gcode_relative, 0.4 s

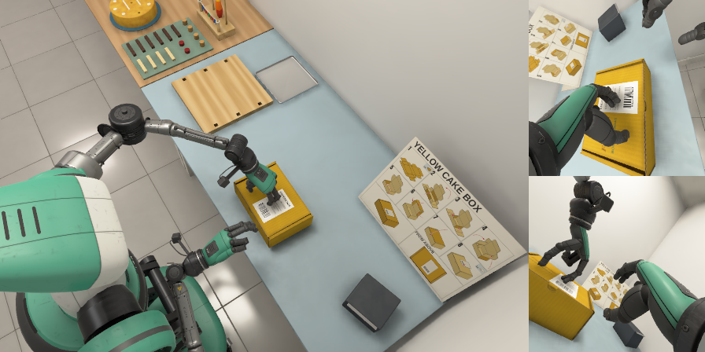R 430 -59 914, 84 -18 -51, 52 3 85, 62, tips 15 8 124, 24 85 125, 7 85 125, -10 40 66, -22 39 60. L 550 56 858, -4 11 -99, -45 88 12, 58, tips 15 -13 124, 25 -86 125, 6 -85 125, -10 -40 66, -22 -39 60. Base. Camera 263 -405 1965, 27 40 -88, 83 -56 -1

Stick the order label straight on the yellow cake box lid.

T1 G91 G1 X0.0 Y0.0 Z0.0 A0.0 B0.0 C0.0 S61.7
T2 G91 G1 X-30.0 Y1.6 Z-1.0 A0.0 B0.0 C0.0 S53.1
T2 M100 (index) -0.3 4.2 0.5
T2 M100 (middle) 0.2 2.5 0.9
